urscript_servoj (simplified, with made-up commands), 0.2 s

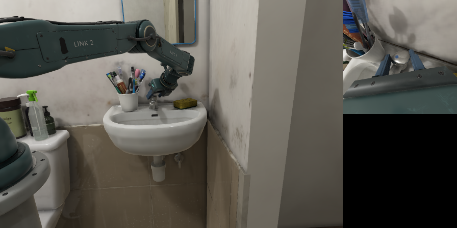R joints 33 79 38 -55 23 -26, 702 -207 869, 66 47 -59, 57 -82 -1, 50. Camera -261 -265 1073, 96 -1 -29, -3 -100 -4
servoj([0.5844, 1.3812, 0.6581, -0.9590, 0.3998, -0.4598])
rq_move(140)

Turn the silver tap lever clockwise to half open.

servoj([0.5596, 1.2674, 0.9139, -0.8007, 0.2456, -0.5296])
rq_move(163)
